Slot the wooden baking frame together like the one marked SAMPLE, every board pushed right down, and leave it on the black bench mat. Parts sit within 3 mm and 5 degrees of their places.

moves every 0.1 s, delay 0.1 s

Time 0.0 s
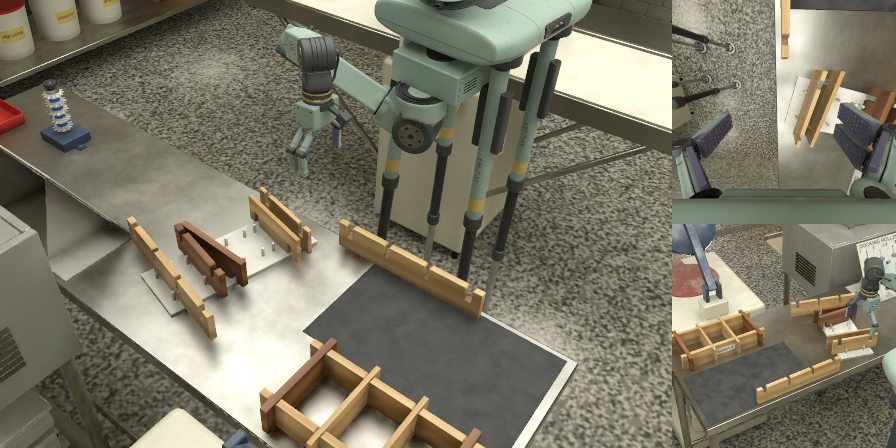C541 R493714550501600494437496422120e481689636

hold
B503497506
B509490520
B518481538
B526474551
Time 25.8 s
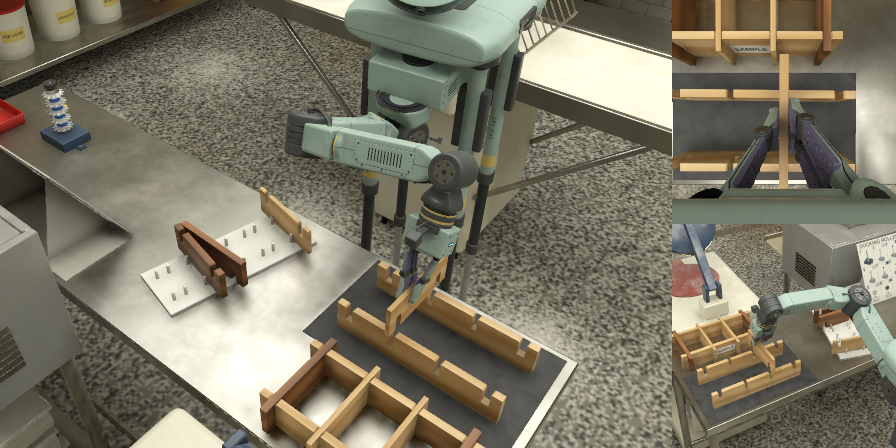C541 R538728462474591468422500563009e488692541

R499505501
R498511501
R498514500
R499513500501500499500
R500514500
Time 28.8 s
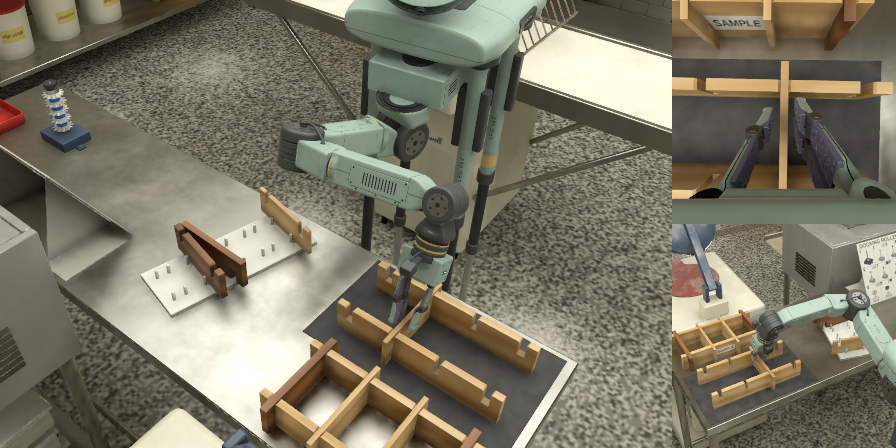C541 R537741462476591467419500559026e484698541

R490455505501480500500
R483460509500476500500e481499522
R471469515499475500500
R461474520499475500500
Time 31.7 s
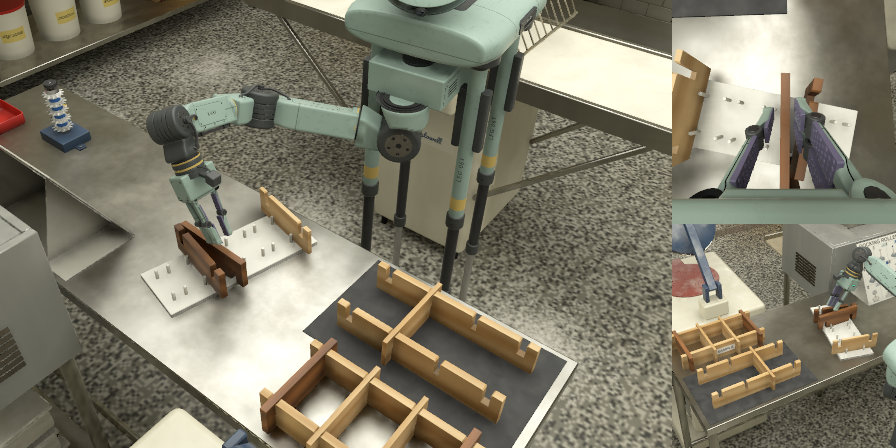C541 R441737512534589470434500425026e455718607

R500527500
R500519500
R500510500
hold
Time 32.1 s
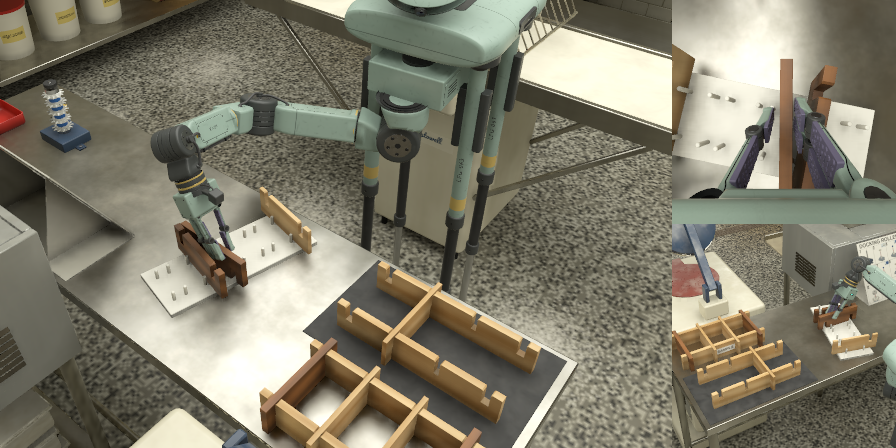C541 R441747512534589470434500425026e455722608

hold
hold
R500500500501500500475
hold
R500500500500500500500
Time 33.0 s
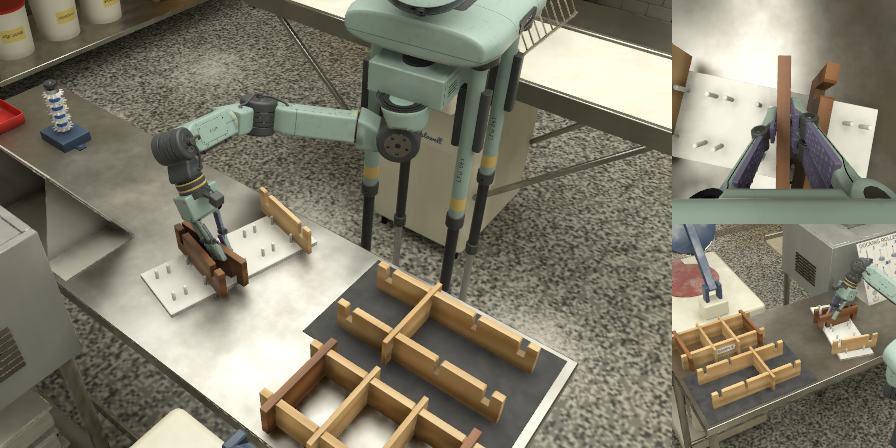C541 R441748512534589470434500425015e455722608

hold
R501492500
R503478500500501500500
R513464498500503500500
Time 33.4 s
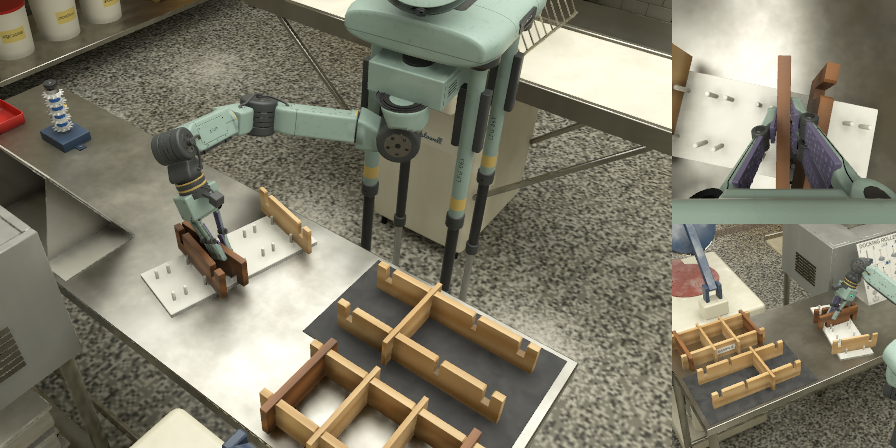C541 R441746512534589470434500425015e455720608

R527456496500506500500
R542459493500509500500
R553469491500512500500
R559478486500513500500
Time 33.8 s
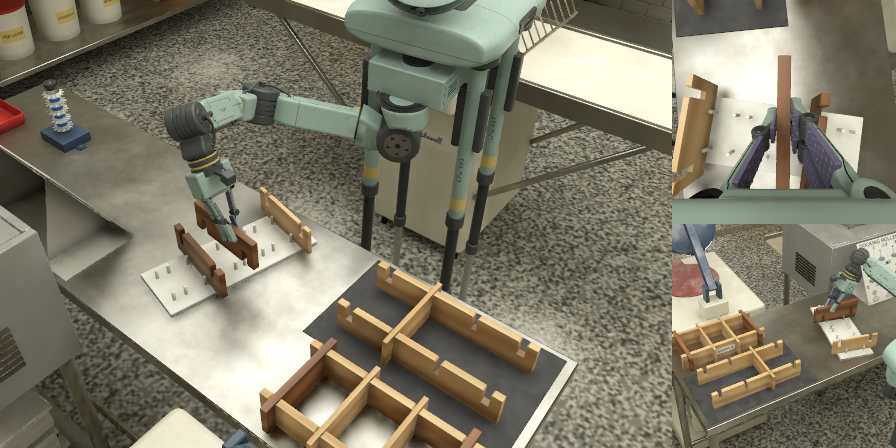C541 R454729510530589467426500432015e457711610

R559483480500513499500
R559486473500513499500
R556488469500513499500
R555490465499512500500
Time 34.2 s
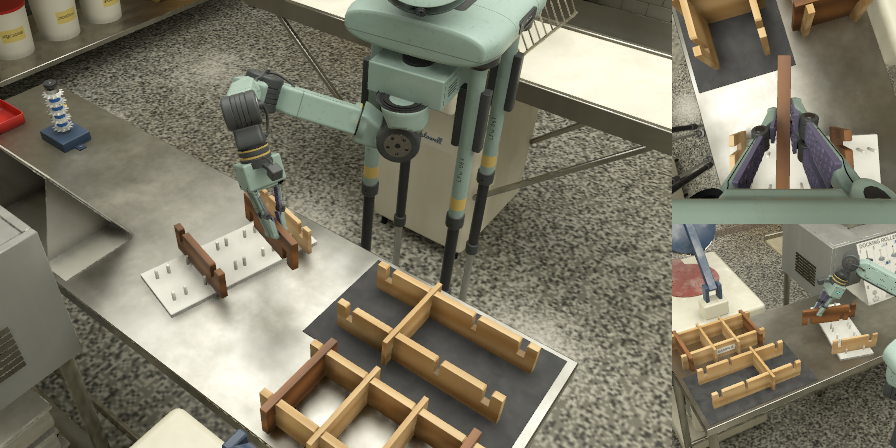C541 R475723502524590463416500446015e458704608

R554491462499512500500e508479462
R552492461500512500500e506492452
R552491459499513499500e507500443
R553492459499514500500e512500440
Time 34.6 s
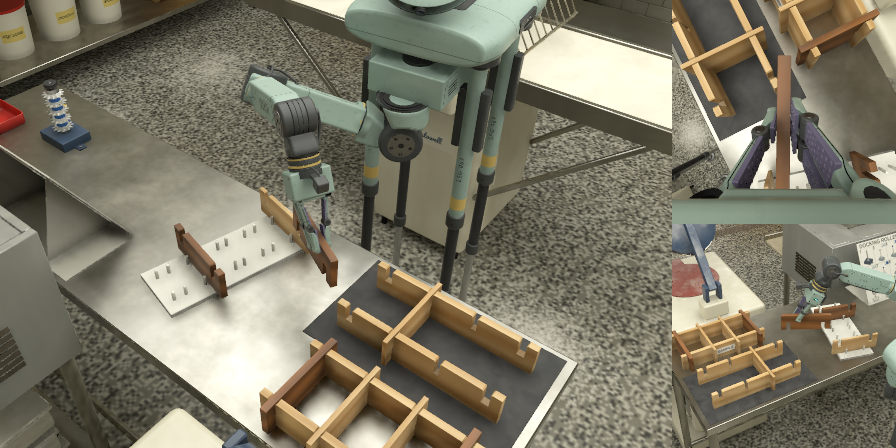C541 R500719485516590459407500463015e462696586

R553492460499515500500e518499439
R552492461500517500500e524499437
R551493462500518500500e531501435
R554493461499520500500e539497437
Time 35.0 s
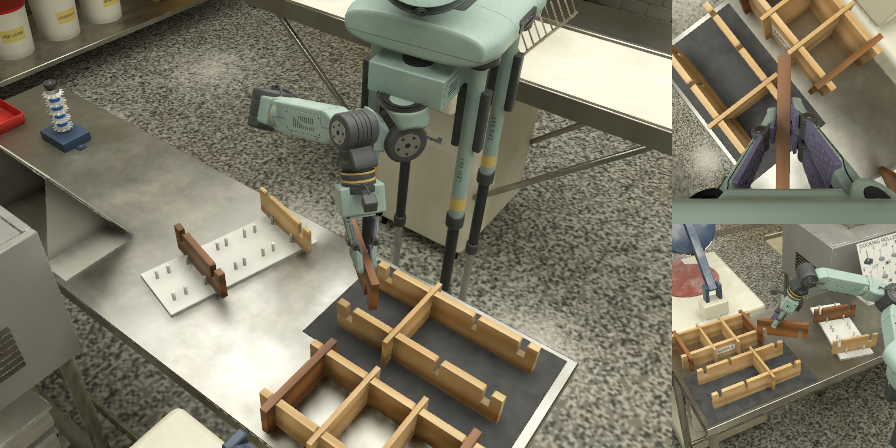C541 R521716468507590456401500485015e471696560

R555495461499521500500e547495440
R553497463500522500500e553489448
R554501464500523500500e559486454
R553504464499523501500e564486459
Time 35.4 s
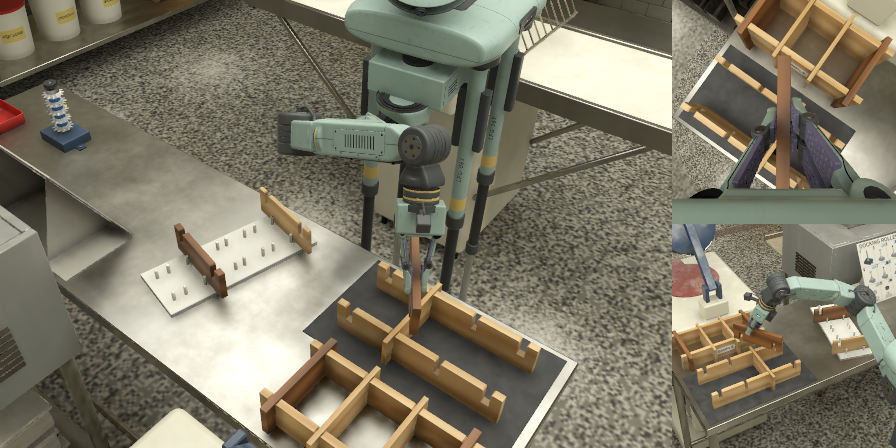C541 R544715452494590457401501516015e493692537

R553506465499523501500e569491463
R554510466499524500500e575498465
R553515467499524500500
R545520472498520501500
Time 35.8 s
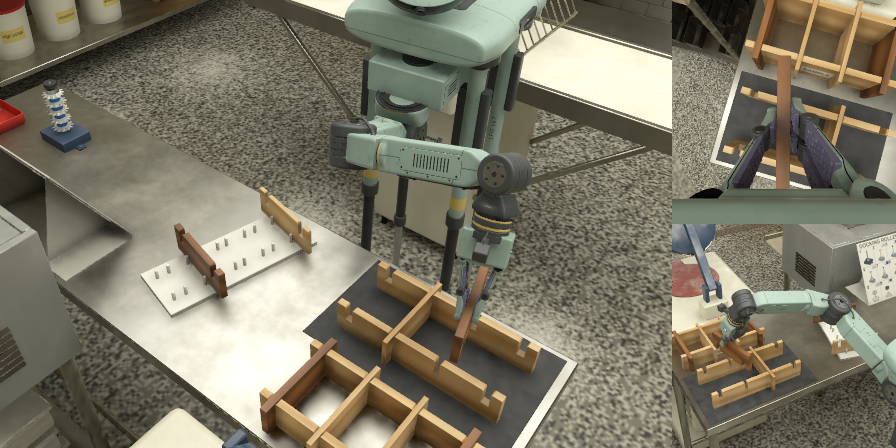C541 R566718437479590461412500547015e523691522

R532525480499515501500
R517522488499509500500
R506514494
R500505498
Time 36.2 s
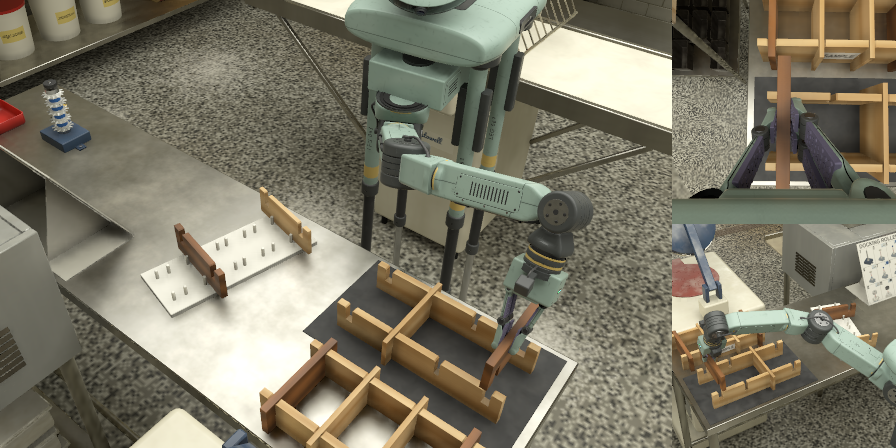C541 R578727430471589465423500563015e538695518

hold
hold
R500500500
hold
R500503500
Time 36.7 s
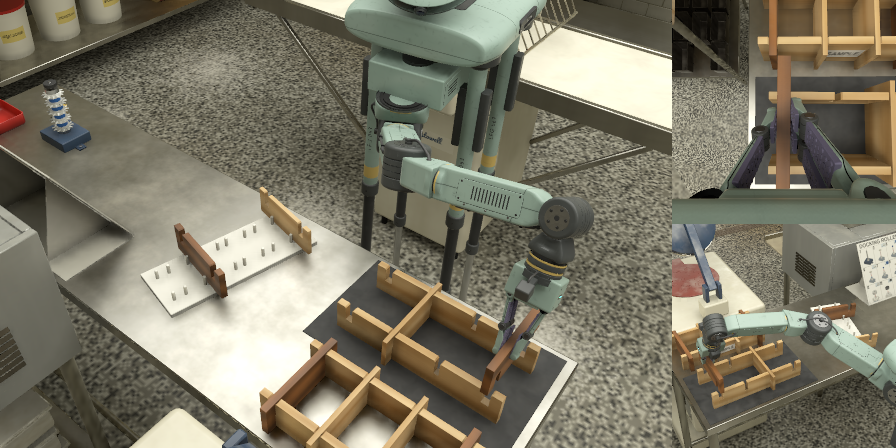C541 R578727430472589465422500563015e538695517

R499508500
R498512500
R498512500
R499513500
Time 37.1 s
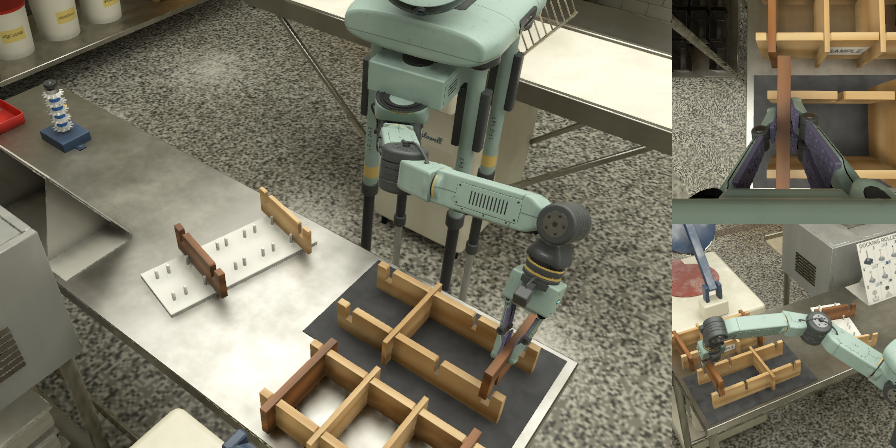C541 R577731430472589465422500563015e537697517

R500514500
R501516500
R501516500500499500500
R500515500
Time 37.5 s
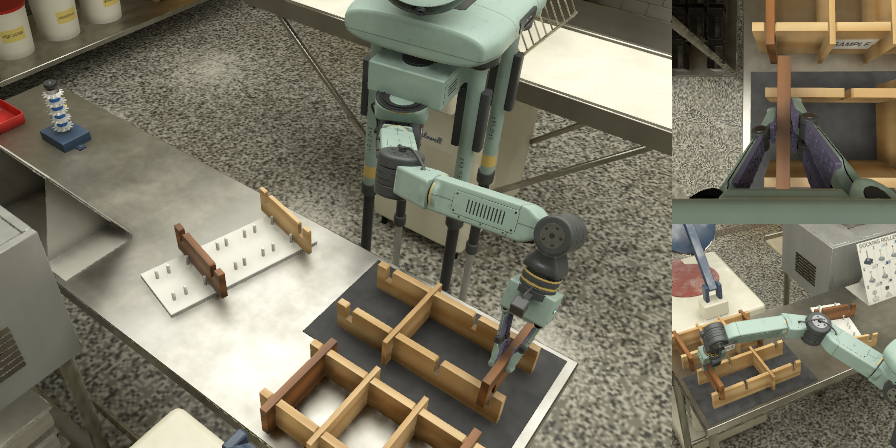C541 R577738429472589465422500563015e534700516

R500512500
R500512500
R500514500
R500515500
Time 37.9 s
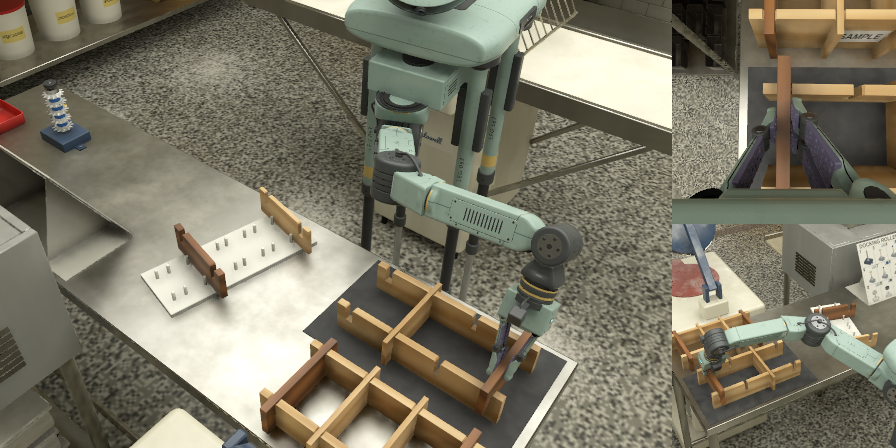C541 R577743429472589465422500562015e533701516

R500514500
R500513501
R500512500
R500508500
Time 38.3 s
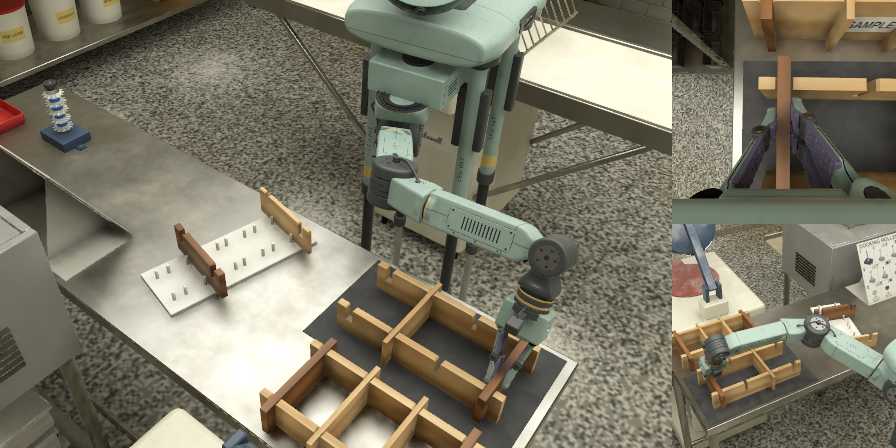C541 R577750429472589465422500562015e531705515

hold
hold
R500502500500500500524
R500501500
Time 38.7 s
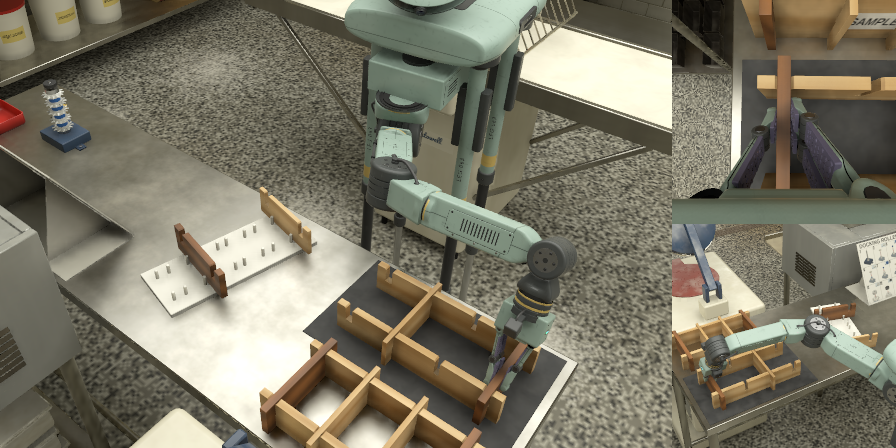C541 R577750429472589464422500562016e531705515

R500499500
hold
hold
R500497500
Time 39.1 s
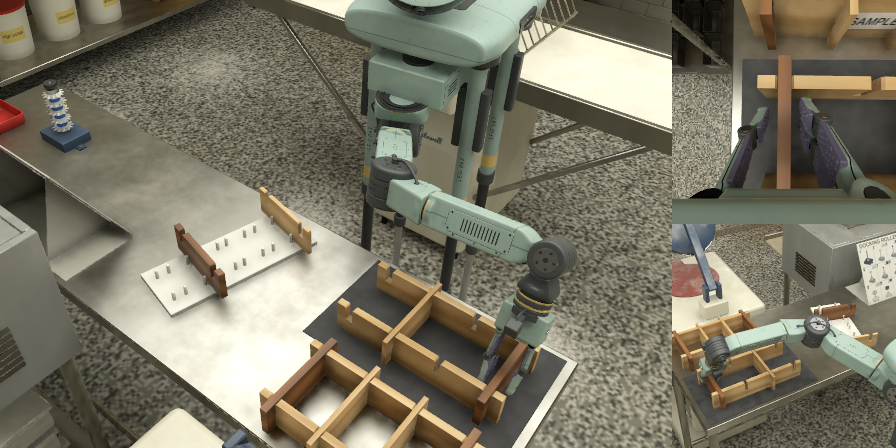C541 R577750429472589464422500562039e531705515

R499489500
R498477502501501500500
R496463505501502499500
R492454510502504498500
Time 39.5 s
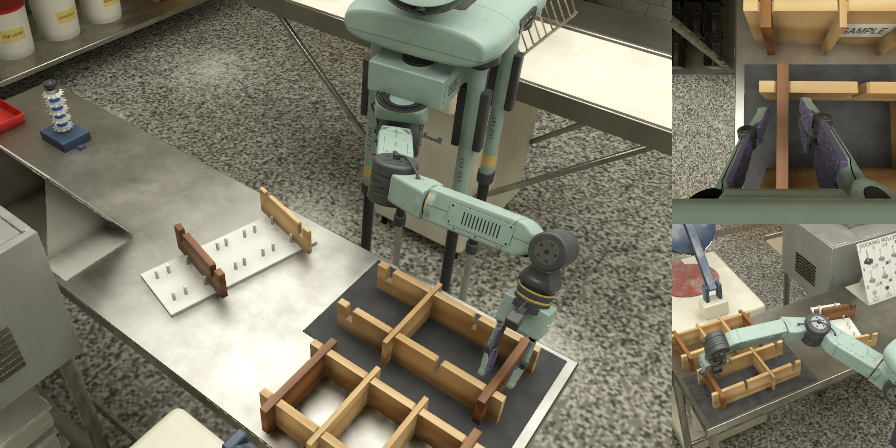C541 R576741430472590466423500563039e532701516

R482451519505507496500
R473458528507510494500
R464472537509514491500
R460486543510517490500
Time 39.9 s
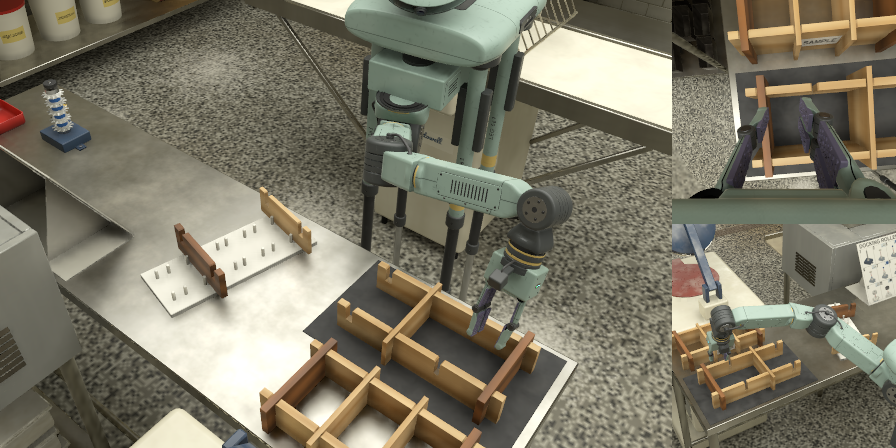C541 R569725439475593474430501571039e529694519

R457495545510518489500
R457498545509518488500e447505519
R457499546509519488500e445509523
R456499547508520487500
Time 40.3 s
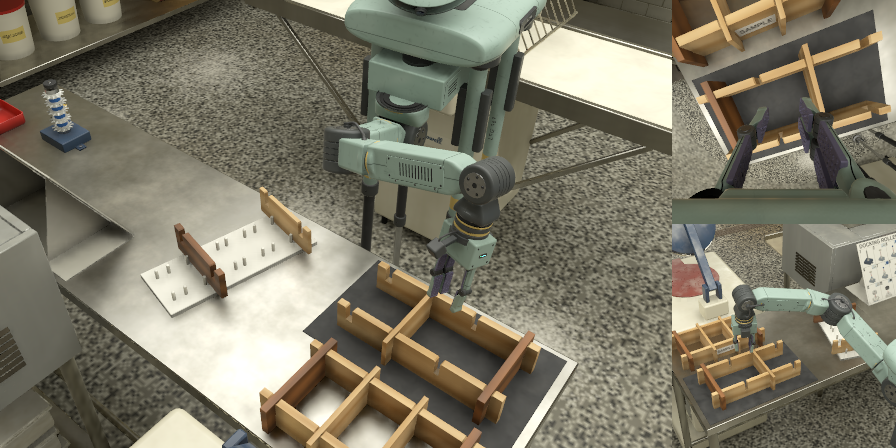C541 R552722458487599490450502587039e508692527

R457500547507520487500
R456500547507520486500e446506543
R457500546506520486500e450502551
R458499546504520486500
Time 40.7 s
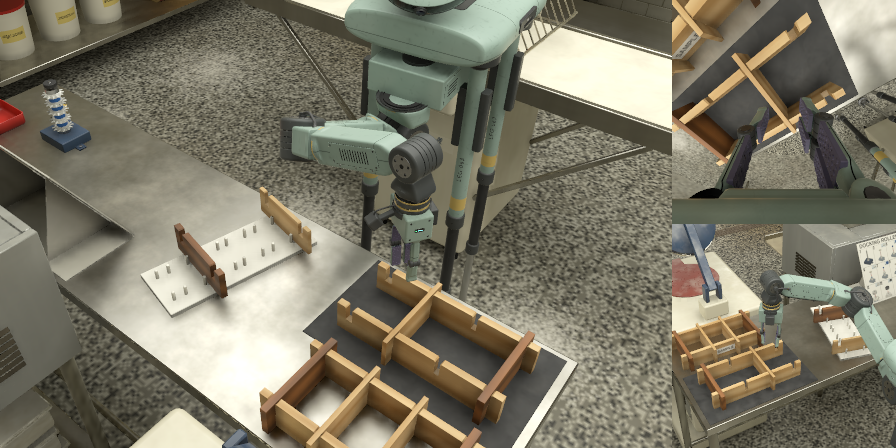C541 R532722479507600500480501598039e480695547

R458500546503520486500
R458500546502520486500
R458500546501520487500e465516566
R459500546500520487500e472510574
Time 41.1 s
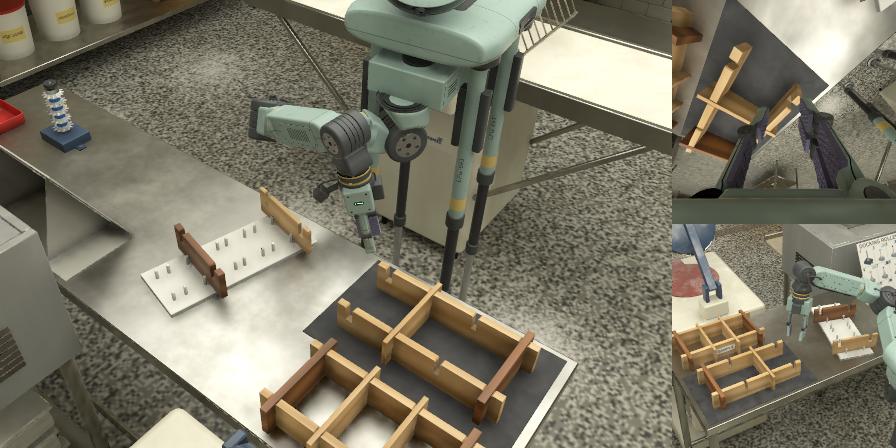C541 R515722498525597496508502600039e463701573

R459500546500520487500e479512576
R458501547499520487500e484521576
R458501547497520488500e490528574
R459501546496520489500e496532570
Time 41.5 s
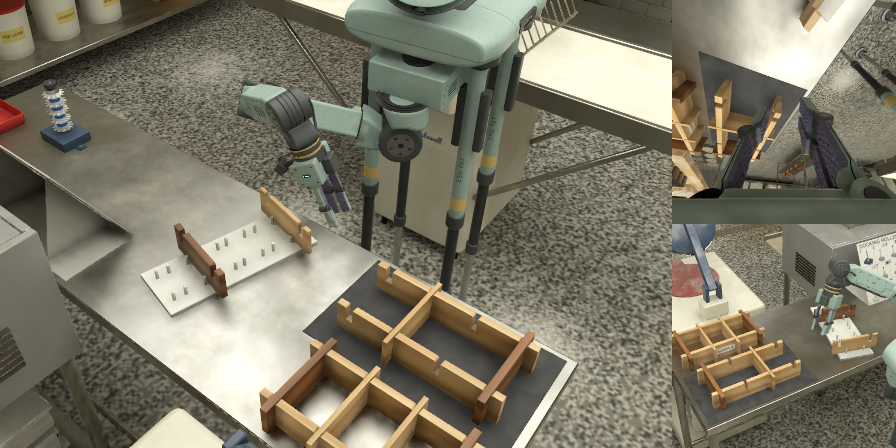C541 R501722515538591486533501594039e457706597

R459501547496520489500
R458503547495520489500
R460505545494519490500
R459508545493519490500
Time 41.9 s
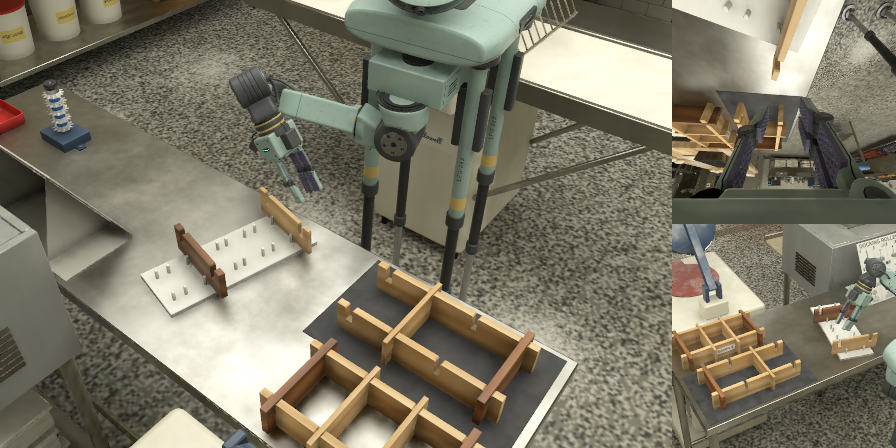C541 R482723537545582465561501579039e460723633

R460512544493518491500
R462517540493517492500e525542544
R472523529494512494500e520540528
R482525518496507497500
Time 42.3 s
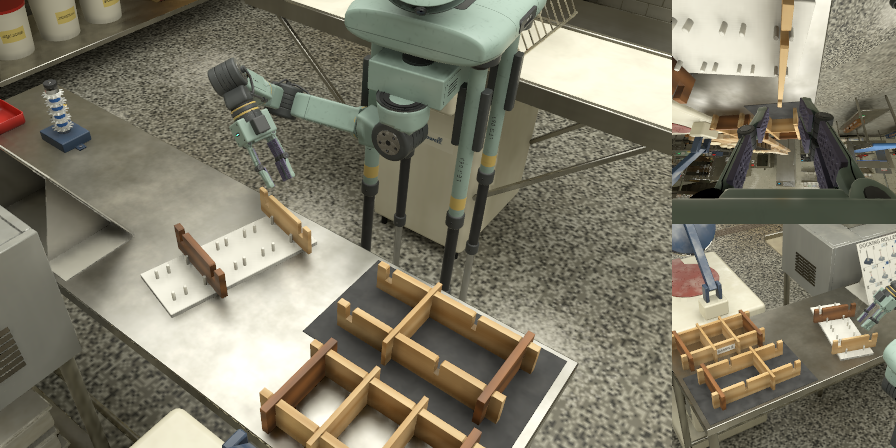C541 R468728552544573447577500564039e468736649

R491519508499503499500
R497509503500501500500
hold
hold
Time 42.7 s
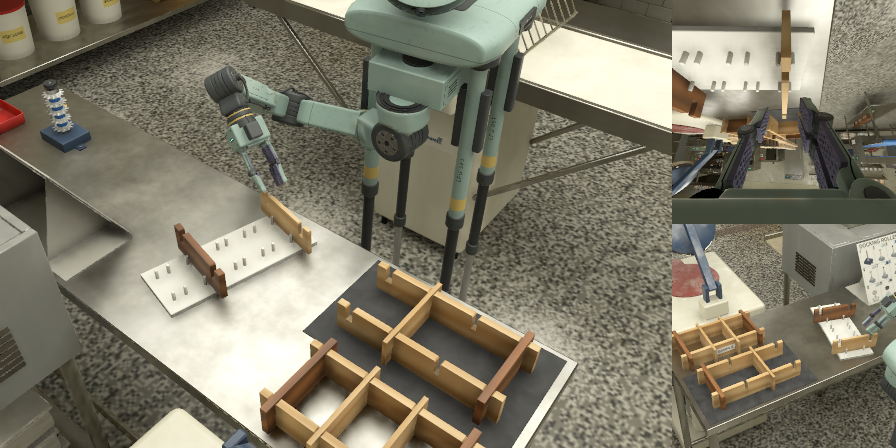C541 R465734555543570443580500561039e473745654

hold
R507509491501500500485
R514519483
R517528479
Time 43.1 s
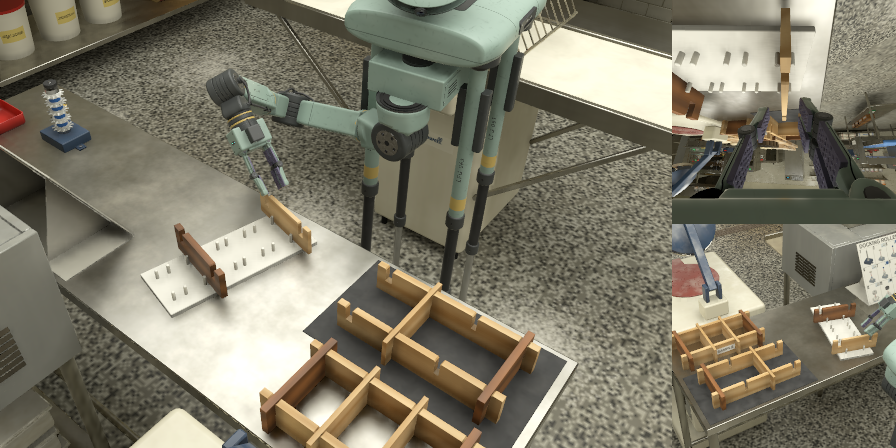C541 R468738552543571444579500561032e472747653

R515530482
R510527488
R505520495
R501510499
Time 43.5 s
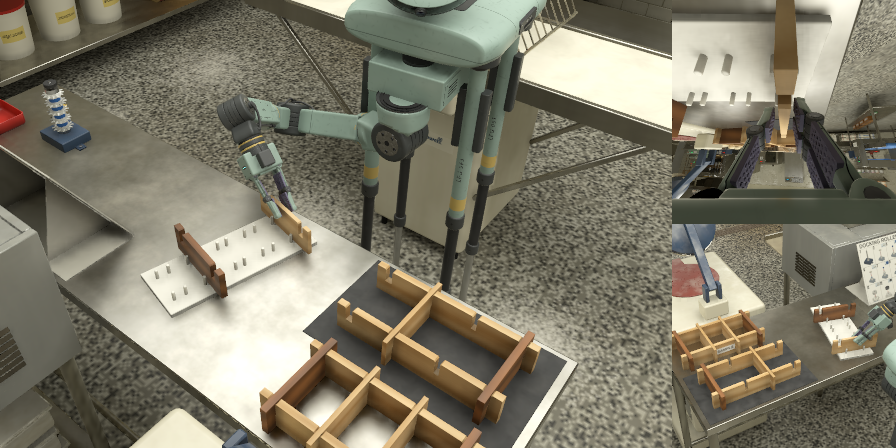C541 R472749546543571444579500561024e473754652

hold
R500500500
hold
R500500500500500500476
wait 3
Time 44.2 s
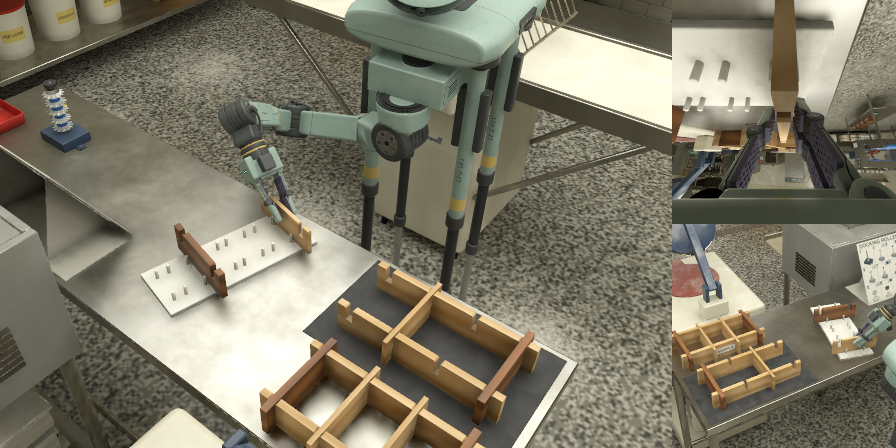C541 R472750546543571444579500561024e474754652

hold
hold
hold
hold
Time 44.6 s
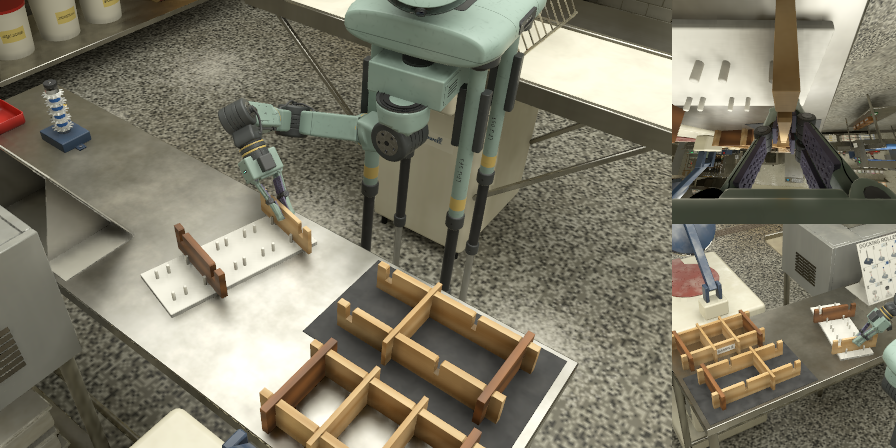C541 R472750546543571444579500561010e474754652

hold
hold
R500497500
R500485500
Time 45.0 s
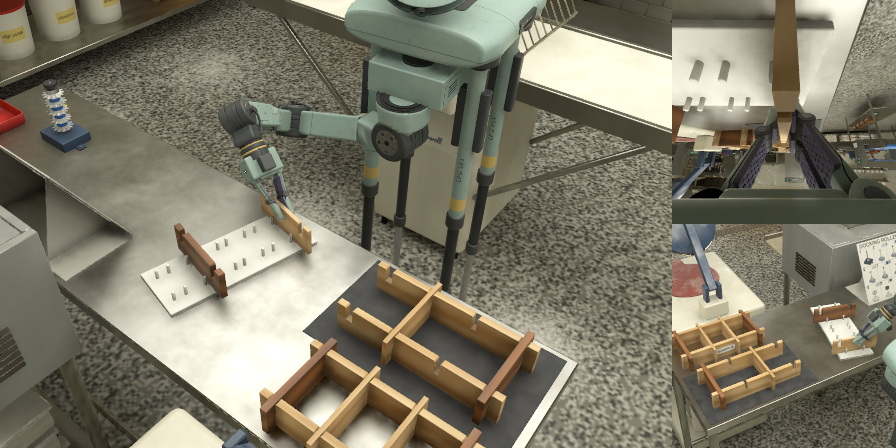C541 R472749546543571444579500561009e474754652

R501471499502500501500
R502459496506498505500e482457487
R504455493510495509500e478443478
R508462489513491512500
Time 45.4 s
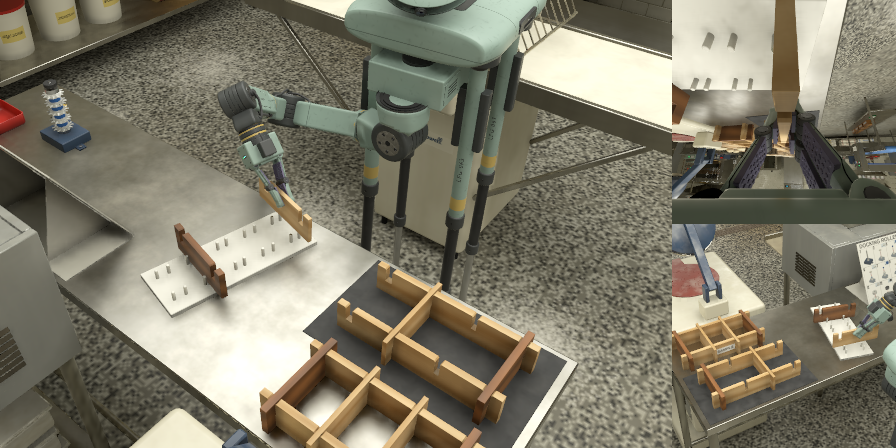C541 R473734545540578451578500563009e467737647

R513474486515488514500e485433469
R516483484514485515500e492433469
R518487484513484516500e499433469
R517491485511483515500e504442470
